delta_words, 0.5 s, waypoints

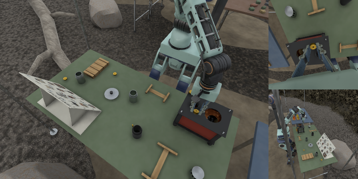R 304 629 354, 9 99 -5, -86 11 51, 25. Base. Camera 866, 0 80 60, 100 0 0

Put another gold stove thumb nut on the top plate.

R right 40 up 10 near 30 ccw 42 tipleft 10 close 10 B500500500
